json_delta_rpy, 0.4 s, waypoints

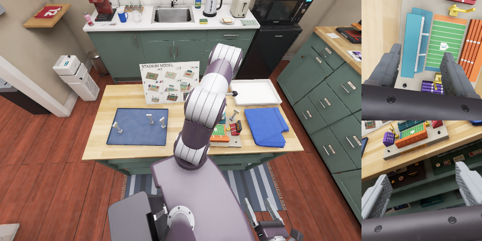R 250 -88 194, 29 87 -39, 90 -38 -19, 94. L 369 403 159, 22 -10 -97, -43 -90 0, 59. Base. Head 67 60. Camera -49 45 862, 20 47 -86, 92 -38 0

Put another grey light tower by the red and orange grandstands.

{"right": {"position": {"x": 0.1, "y": 0.2, "z": 0.1}, "rotation": {"roll": -0.1, "pitch": -0.1, "yaw": 0.0}}, "left": {"position": {"x": -72.7, "y": 20.7, "z": -0.2}, "rotation": {"roll": 3.5, "pitch": 8.3, "yaw": -25.9}, "grip": 0.59}, "base": {"forward": 0.0, "left": 0.1, "turn_left": 0.0}, "head": {"pan": -0.1, "tilt": 0.0}}
